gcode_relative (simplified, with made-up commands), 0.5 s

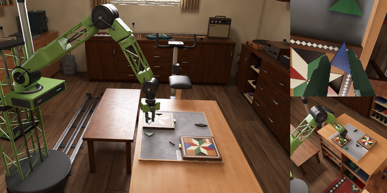R 894 56 54, 0 0 -100, -77 -64 0, 30. Base. Camera 1243 -1199 831, -27 87 -42, 95 30 2

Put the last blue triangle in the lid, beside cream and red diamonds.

G91 G1 X-23.3 Y70.9 Z-13.3 A0.2 B0.1 C-23.1 S25.1
